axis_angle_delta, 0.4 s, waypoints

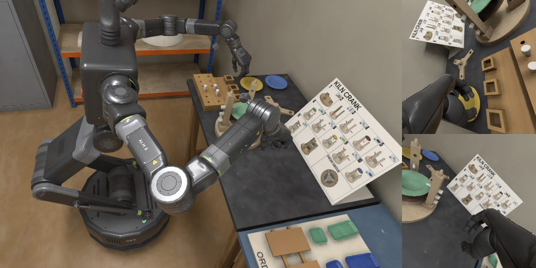R 500 -362 1001, 0 0 -100, 97 26 0, 20, tips 15 29 124, 24 64 126, 6 64 126, -10 41 66, -22 39 59. L 617 206 893, 18 21 -96, -50 86 10, 21, tips 14 -29 124, 24 -64 125, 6 -65 125, -10 -40 66, -21 -39 59. Base. Camera 65 -867 1669, 24 64 -73, 96 -24 11

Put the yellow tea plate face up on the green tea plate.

right position: 0.0 -0.1 0.0; gripper: 2.0; thumb: 0.0 0.0 0.0; index: 0.0 0.0 0.0; middle: 0.0 0.0 0.0; ring: 0.0 0.0 0.0; little: 0.0 0.0 0.0
left position: 9.3 0.2 -2.9; rotation: -0.62 0.40 0.67 21.6; gripper: 2.1; thumb: 0.0 0.0 0.0; middle: 0.0 -0.1 0.0; ring: 0.0 0.0 0.0; little: 0.0 0.0 0.0
base: 0.0 0.0 0.0
